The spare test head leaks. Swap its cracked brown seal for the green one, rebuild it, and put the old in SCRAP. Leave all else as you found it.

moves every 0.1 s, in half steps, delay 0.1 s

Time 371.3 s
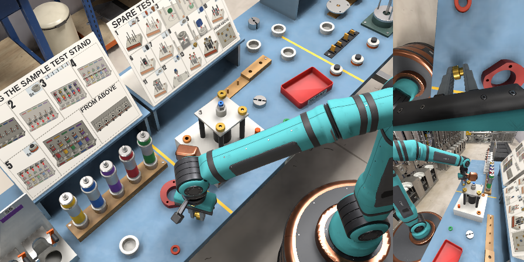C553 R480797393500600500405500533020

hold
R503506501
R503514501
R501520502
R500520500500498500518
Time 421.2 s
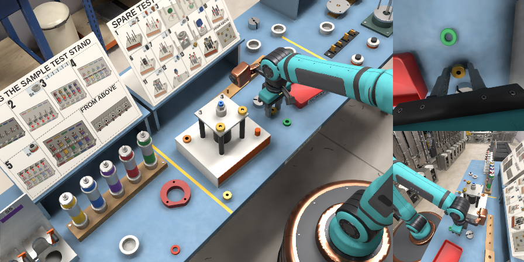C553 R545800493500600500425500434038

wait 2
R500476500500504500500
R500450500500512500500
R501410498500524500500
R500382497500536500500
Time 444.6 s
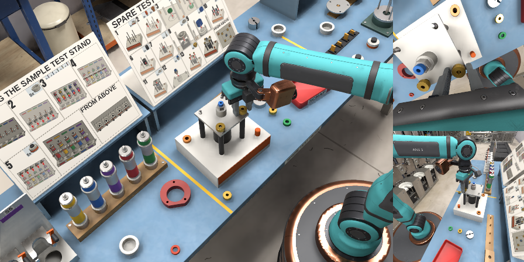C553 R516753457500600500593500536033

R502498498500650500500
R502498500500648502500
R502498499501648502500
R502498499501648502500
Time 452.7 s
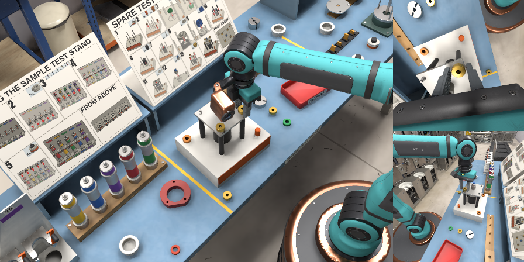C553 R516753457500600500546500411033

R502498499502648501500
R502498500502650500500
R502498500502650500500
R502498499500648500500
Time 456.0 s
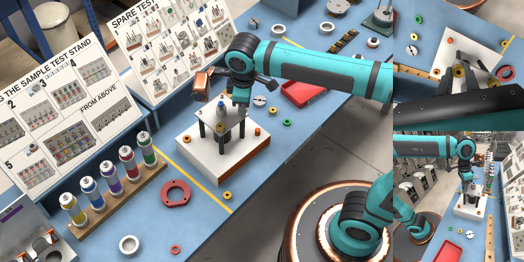C553 R516753457500600500491500400024

R500494498500364500500
R501492498500364500500
R499492497500362500500
R500492497500362500500
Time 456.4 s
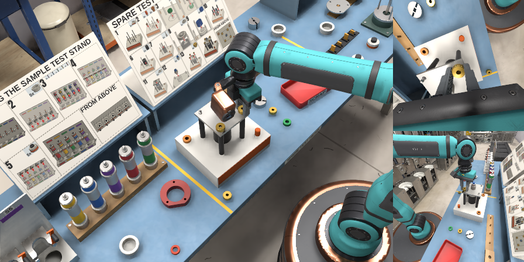C553 R516753458500600500563500422024

R500492497500362500500
R501492497500368500500
R501492497500400500500
R500496498500436500500
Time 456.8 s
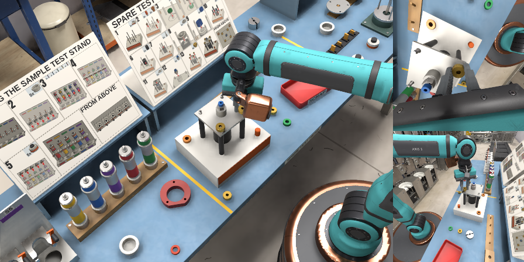C553 R516752457500600500599500488024

hold
R500498498500488500500
hold
hold
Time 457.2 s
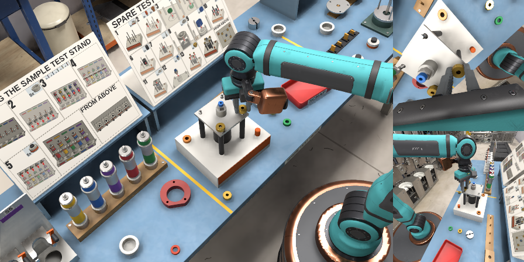C553 R516752457500600500599500516024

hold
R502476498
R502454498500506500500
R508428499500528500500
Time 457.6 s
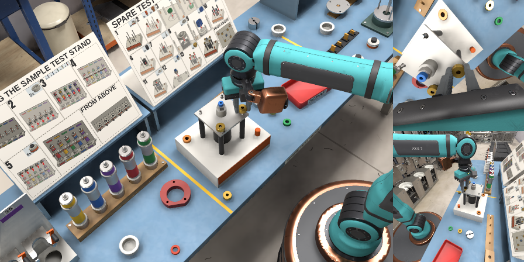C553 R516751457500600500599500517024

R514422500500558500500
R522438499500592500500
R528466499500616500500
R532498499500630500500
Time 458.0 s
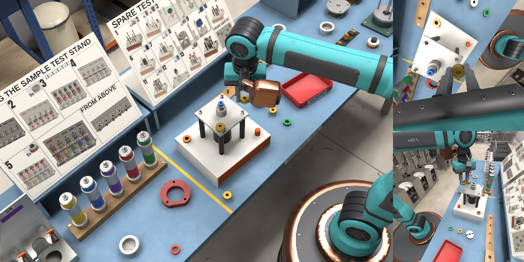C553 R518740457500600500599500483024

R533518499500636500500
R533532499501638502500
R533540500501638502500
R533546499502640501500
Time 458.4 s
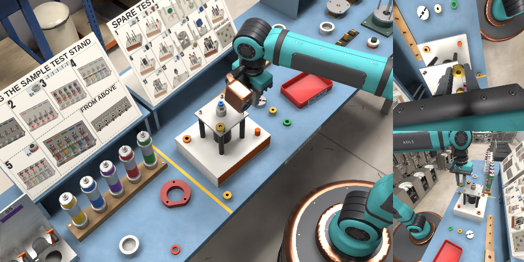C553 R523743457501600500560500420024

R532548500502640501500
R532550498500640500500
R532550500500640502500
R532550499500640502500
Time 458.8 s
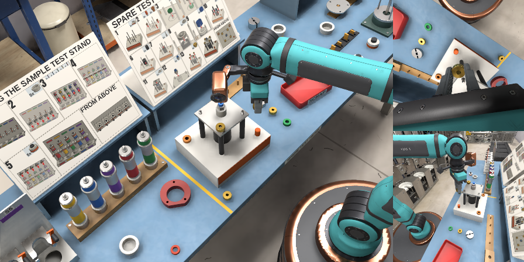C553 R528751458501600499486499401024

R533550499502640499500
R533548499502640499500
R533550500502640499500
R534550500501640498500
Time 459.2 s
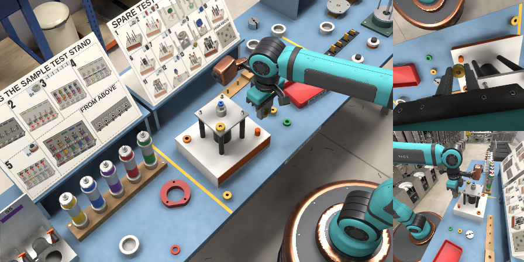C553 R533759458500600499420499440024

R534550500503640499500
R534550500502640499500
R532550499500640498500
R532550500500640498500
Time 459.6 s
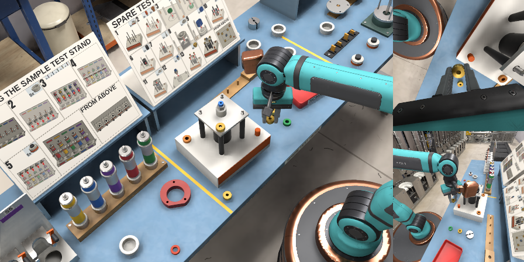C553 R538768458500600500401500515024

R533552499500640500500
R533558498502640499500
R533564499502638499500
R530582499500634497500
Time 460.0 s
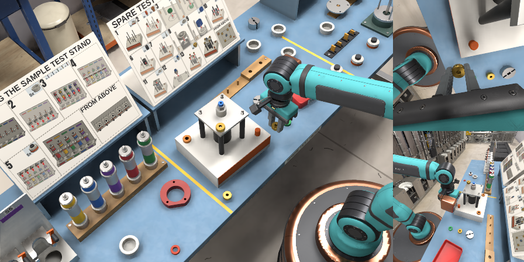C553 R543777458499600500441500580024

R528596500498622499500
R522594499498588499500
R514576498500554500500
R508548498
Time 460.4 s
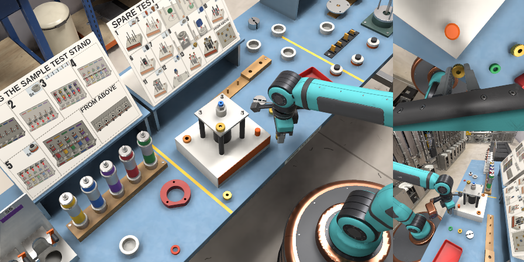C553 R547792458500600500499500600024

hold
hold
hold
hold
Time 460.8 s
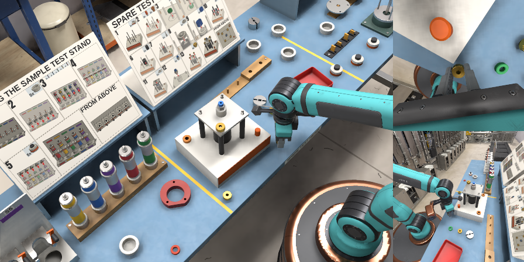C553 R548796458500600500506500600024

R500504500500502500500
R500512500
R500520500
R502520500
R502514500
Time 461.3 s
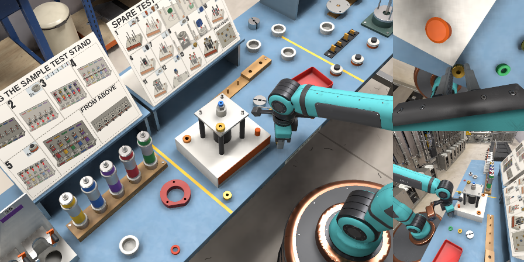C553 R547799458500600500507500600024

hold
hold
hold
R502498498500500500515
R502498498500500500514
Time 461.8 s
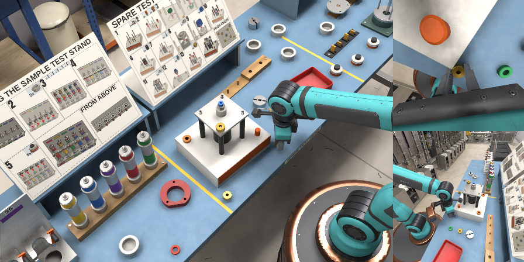C553 R548800458500600500507500600024

hold
hold
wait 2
R500478500
R500452500
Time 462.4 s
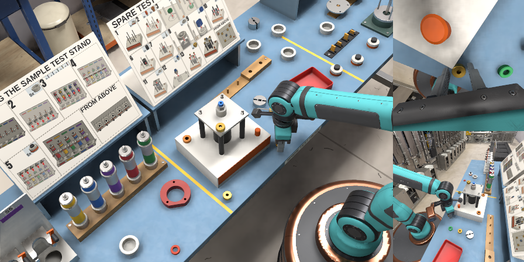C553 R548800458500600500507500600038

R500414500
R502386500
R502366498
R498356498
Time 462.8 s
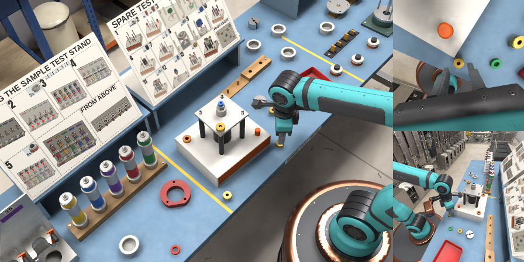C553 R547787458500600500507500600038

R488356495500496500500
R473360490500492500500
R449370484500488500500
R426384475498482500500
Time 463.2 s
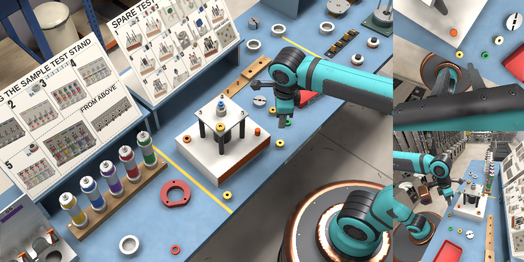C553 R545764457500600500505500600038

R400408469498476500500
R383430462498472500500
R371454458498470500500
R365470456500470500500
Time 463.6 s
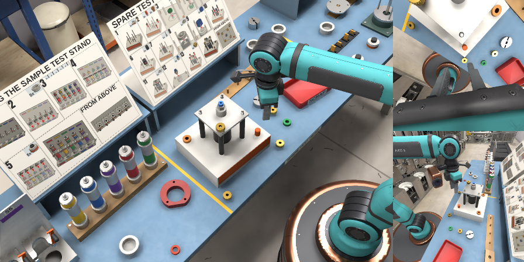C553 R530749452500600500492500600038

R363480455500468500500
R368484456500468502500
R388486462498474501500
R415490470498480501500
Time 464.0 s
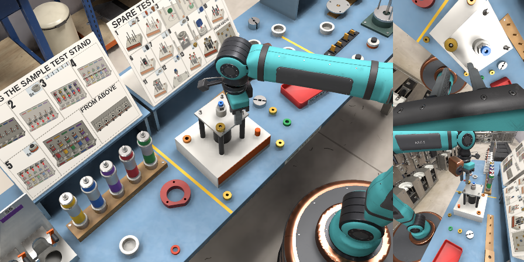C553 R508746446501600501475500597038

R447494480
R474496489499494502500
hold
hold
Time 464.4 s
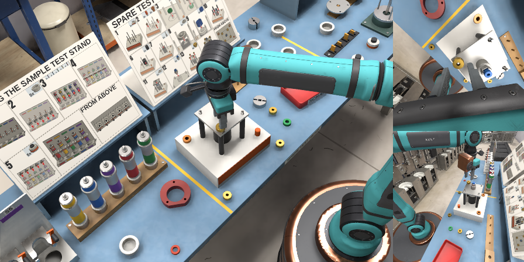C553 R499745443501600500469500595038

hold
R502512501
R502524501
R502536501
R503540499
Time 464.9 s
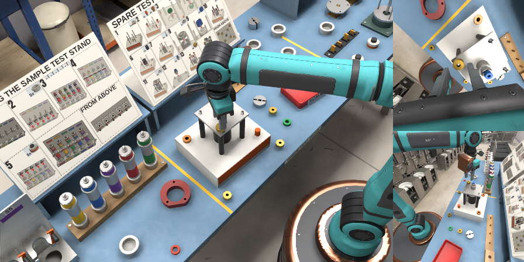C553 R499746443500600500469500595038

R503536499
R503530499
hold
R502508501
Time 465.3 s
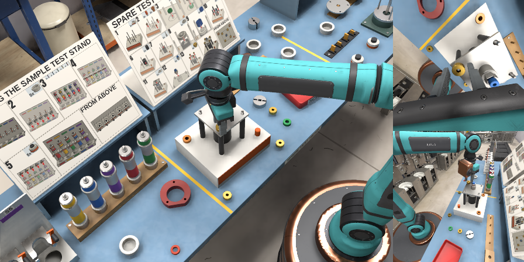C553 R499753443500600500469500595038

hold
R502500501500500500462
R503498499
hold
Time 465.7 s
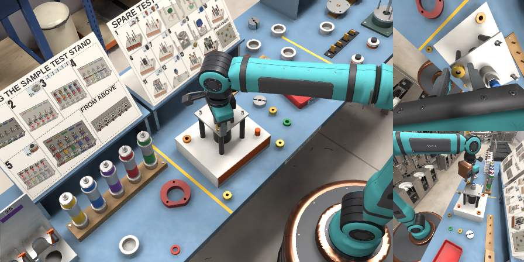C553 R499754443500600500469500595037

hold
hold
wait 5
R504496501499454502500
R504496501499406502500
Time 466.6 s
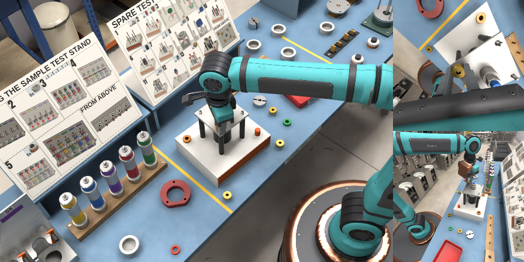C553 R499754443500600500468500595024

R504496501499368502500
R504496500499354502500
R503496500499352502500
R503496500501350502500
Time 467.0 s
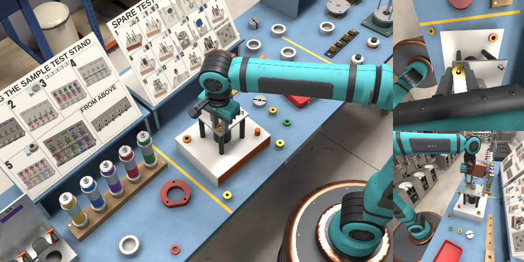C553 R499754442500600500415500553024

R503496501501350502500
R502496501500350502500
R502496502500352502500
R502496502500352502500
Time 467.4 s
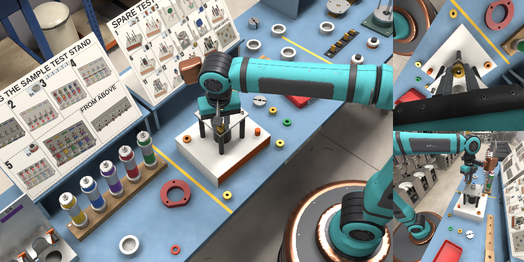C553 R499754442500600500404500473024

R502496501499350502500
R502496501499350502500
R501496501499350501500
R501496502498350501500
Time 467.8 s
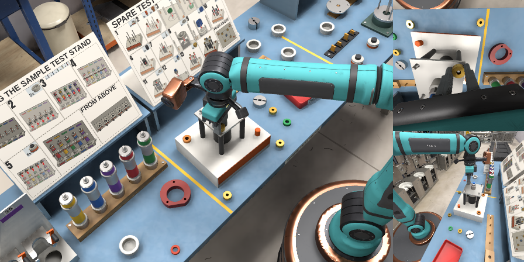C553 R499754443500600500456500410024

R500496500498350501500
R500496500498350500500
R500496500498350500500
R500496500500352500500
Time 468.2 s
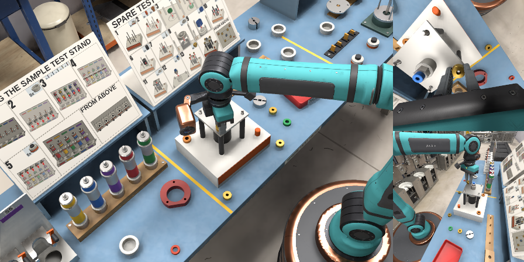C553 R499754443500600500537500407024

R500496500500352500500
R501496498500352500500
R502496499500350500500
R502496499500350500500
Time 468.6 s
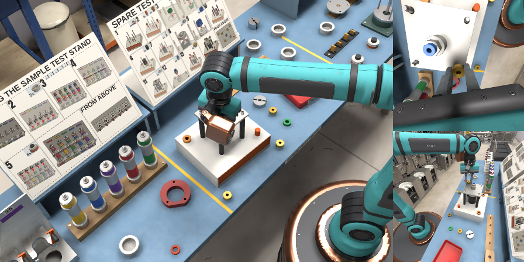C553 R499754443500600500593500464024

R502496499500350500500
R502496498500352500500
R502496498500352500500
R503496499500356500500
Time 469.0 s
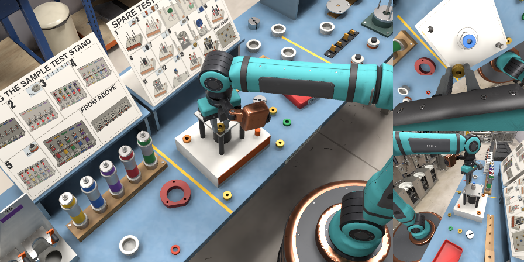C553 R499754443500600500589501546024

R503496499500386500500
R503496500500422500500
R504496499500460500500
hold
